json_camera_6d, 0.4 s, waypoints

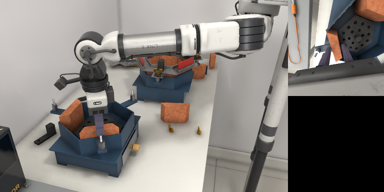R -122 83 734, 1 87 50, -23 -48 85, 36. Base. Camera 1369, 0 -87 -50
{"arm": {"position": [-0.122, 0.083, 0.734], "rotation": [-0.973, 0.121, -0.198, -0.232, -0.481, 0.846], "gripper": 0.036}, "base": [0.000, 0.000, 0.000]}

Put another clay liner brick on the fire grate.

{"arm": {"position": [-0.122, 0.080, 0.732], "rotation": [-0.973, 0.120, -0.196, -0.230, -0.480, 0.847], "gripper": 0.036}, "base": [0.000, 0.000, 0.000]}
